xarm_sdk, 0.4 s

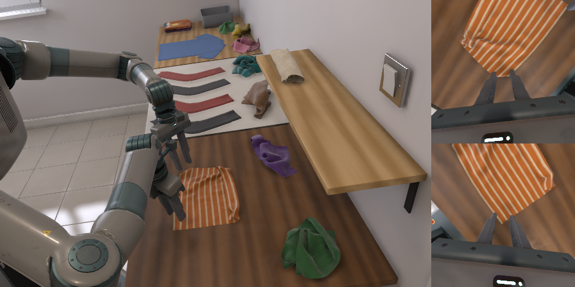R 519 -79 813, 13 13 -98, 71 -71 0, 34. L 545 154 812, 12 -13 -98, -74 -67 0, 34. Base. Camera 643 -810 1528, 2 83 -56, 99 -10 -11
right.set_servo_cartesian([519.3, -79.0, 812.8, -180.0, -10.4, 45.0])
right.set_gripper_position(224)
left.set_servo_cartesian([545.4, 153.7, 812.4, -179.9, -10.3, -48.0])
left.set_gripper_position(228)
base.move(0.0, 0.0, 0.0)

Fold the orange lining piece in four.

right.set_servo_cartesian([518.8, -78.4, 806.1, -179.8, -10.2, 44.9])
left.set_servo_cartesian([545.0, 153.8, 805.6, -180.2, -10.1, -48.0])
base.move(0.1, 0.0, 0.0)
